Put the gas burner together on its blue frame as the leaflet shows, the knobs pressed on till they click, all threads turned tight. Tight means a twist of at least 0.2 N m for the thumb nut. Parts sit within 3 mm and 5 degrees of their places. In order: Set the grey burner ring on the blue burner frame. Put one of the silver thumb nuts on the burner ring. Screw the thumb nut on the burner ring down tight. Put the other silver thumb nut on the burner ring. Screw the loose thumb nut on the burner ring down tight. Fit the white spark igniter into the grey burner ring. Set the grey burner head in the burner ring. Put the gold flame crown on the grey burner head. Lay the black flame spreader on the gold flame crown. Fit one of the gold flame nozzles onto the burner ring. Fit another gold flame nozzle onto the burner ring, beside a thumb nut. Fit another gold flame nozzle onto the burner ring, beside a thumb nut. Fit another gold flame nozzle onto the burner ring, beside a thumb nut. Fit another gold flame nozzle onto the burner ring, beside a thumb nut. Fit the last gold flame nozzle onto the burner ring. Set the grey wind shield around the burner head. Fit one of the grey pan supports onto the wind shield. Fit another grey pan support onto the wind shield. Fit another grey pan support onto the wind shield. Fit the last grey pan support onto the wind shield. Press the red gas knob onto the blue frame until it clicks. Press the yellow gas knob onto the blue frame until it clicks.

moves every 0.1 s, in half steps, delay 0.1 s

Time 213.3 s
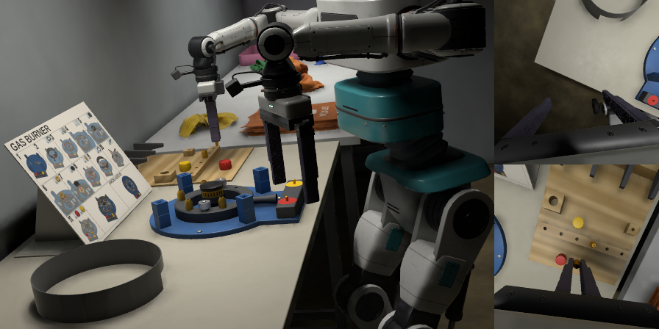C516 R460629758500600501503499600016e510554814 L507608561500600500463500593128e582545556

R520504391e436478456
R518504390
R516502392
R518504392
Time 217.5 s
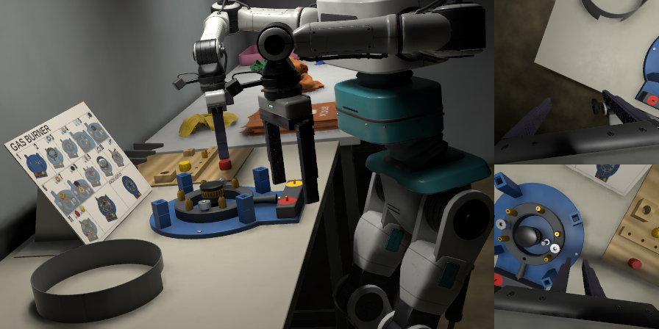C516 R467626705500600500489501599030e479545775 L507608561500600500463500593128e582545556

R473514608500482500500
R472514606500484500500
R472514606502484501500
R472514606502484501500
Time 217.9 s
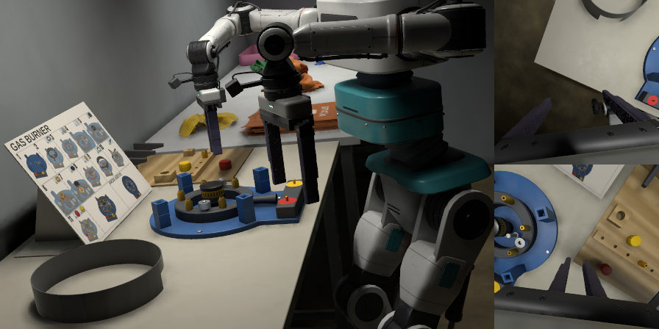C516 R461629728500600499477501597030e490549795 L507608561500600500463500593128e582545556

R472516606502482501500e553508553
R474516606502482501500
R472514606502484501500
R472514606502484501500
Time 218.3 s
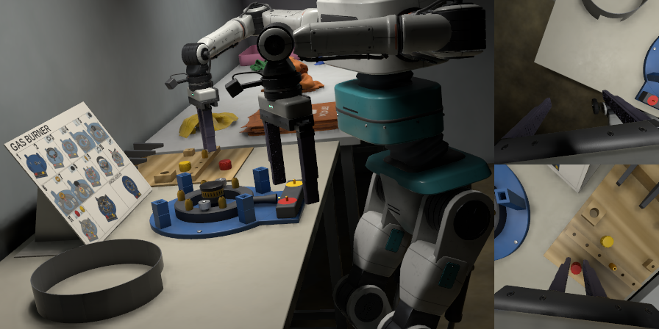C516 R455632751500600499464501593030e501552807 L507608561500600500463500593128e582546556

R472514606502482501500
R476512592500486500500
R481508570500490500500
R488504543502492501500
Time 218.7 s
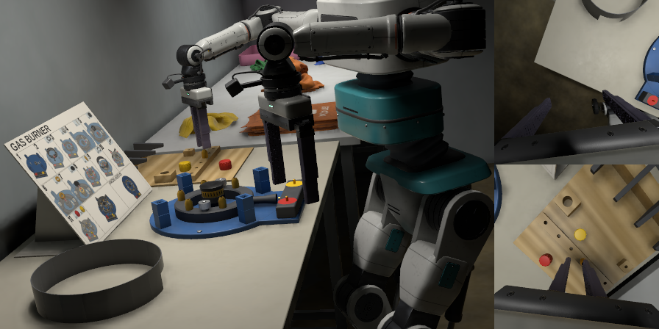C516 R449635772500600499455501589030e510555814 L507608561500600500463500593128e582546556

R495502517
hold
hold
hold
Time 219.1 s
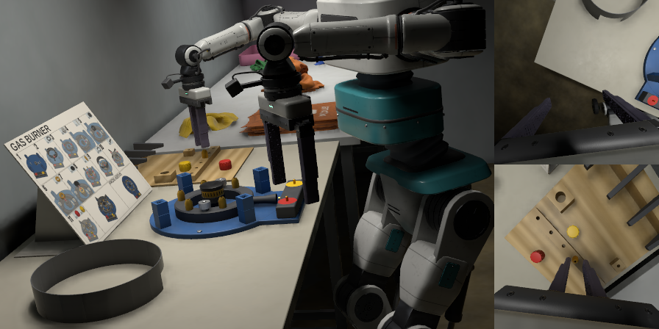C516 R448635776500600500452500588030e512556815 L507608561500600500463500593128e582546556

hold
R503516497
R504532495
R502538496
R501532498
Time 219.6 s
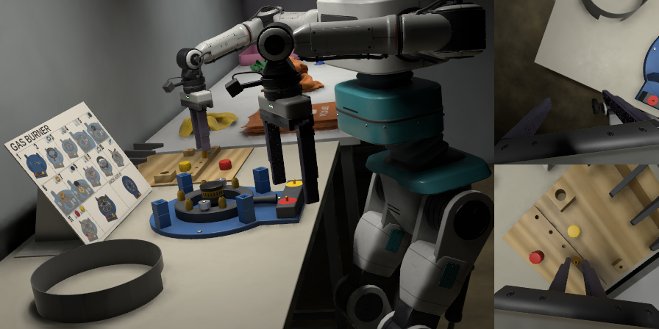C516 R449639775500600500452500588030e511556814 L507608561500600500463500593128e582546556

R500518500
R500506500500500500500
hold
R500500500500500500470
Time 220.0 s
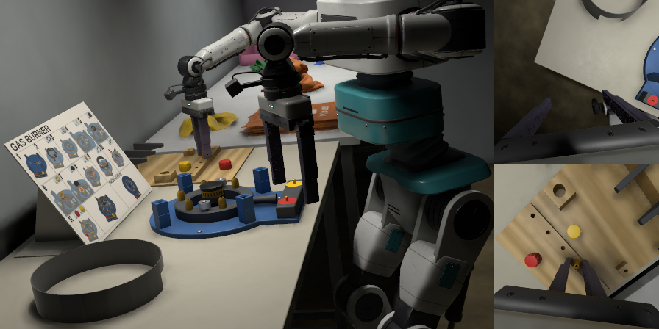C516 R449643775500600500452500588030e511557814 L507608561500600500463500593128e582546556

hold
hold
hold
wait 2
R500496500
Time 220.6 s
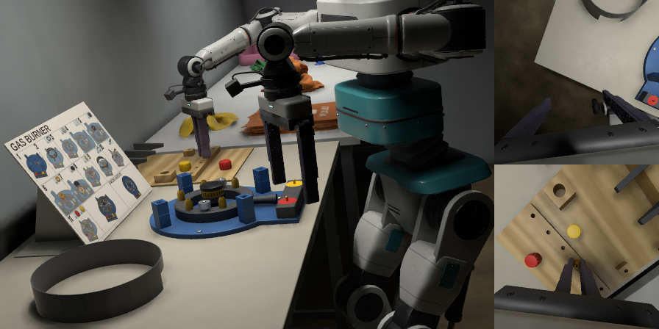C516 R449643775500600500452500588016e511557814 L507608561500600500463500593128e582546556

R501474498
R501448492
R509432469
R516432442e489480491
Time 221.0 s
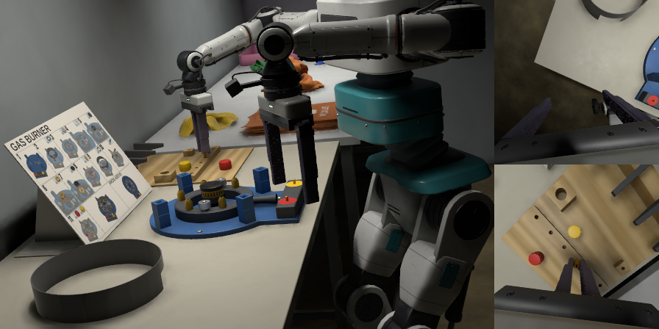C516 R449638774500600500452500588016e511556814 L507608561500600500463500593128e582546556

R523454416
R525478400
R528494394
R528498393
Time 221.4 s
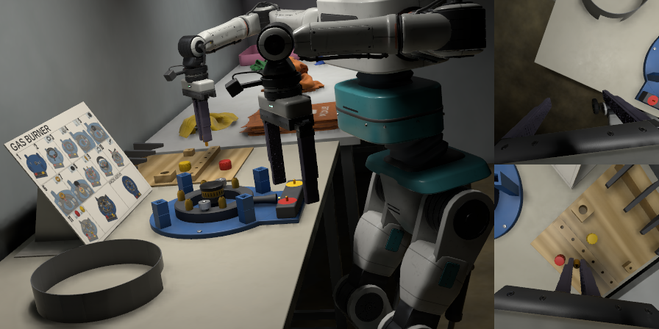C516 R454627758500600500452499588016e506553811 L507608561500600500463500593128e582545556

R528498393
R528496393e445480446
R528496393e444476437
R528496394
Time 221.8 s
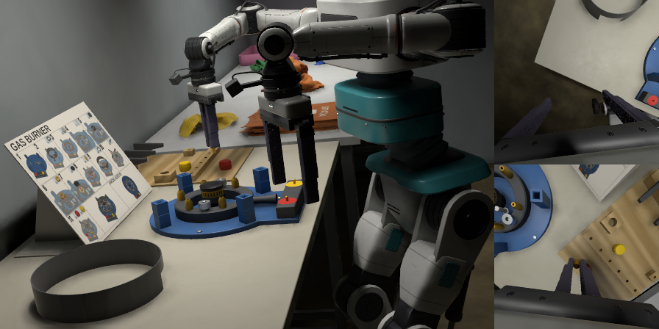C516 R460627735500600500452500588016e494549800 L507608561500600500463500593128e582545556

R529498395
R528496394
R528498393
R528496393e460486405
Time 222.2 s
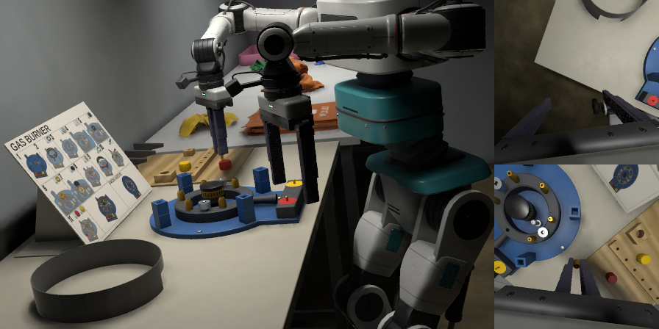C516 R466626712500600501452499588016e483546784 L507608561500600500463500593128e582546556

R529496395
R528496394
R528498393
R528498394
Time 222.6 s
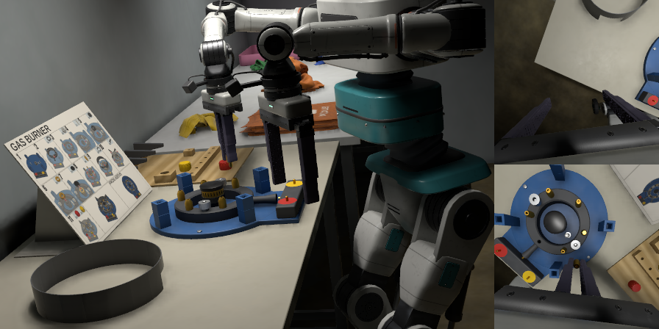C516 R473625688500600501452499588016e475544762 L507608561500600500463500593128e582545556

R527506396
R525518404
R518530432
R509536465
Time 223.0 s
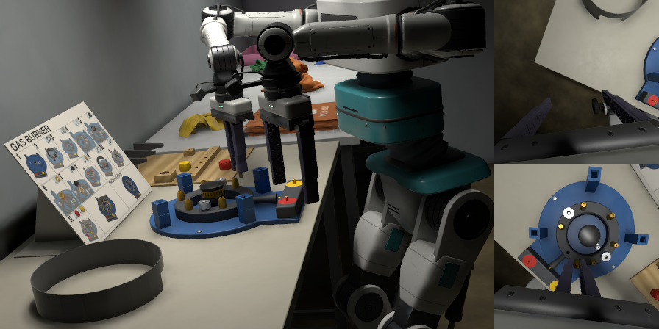C516 R479627666500600501452499588016e474546739 L507608561500600500463500593128e582545556

R503526488
hold
hold
hold
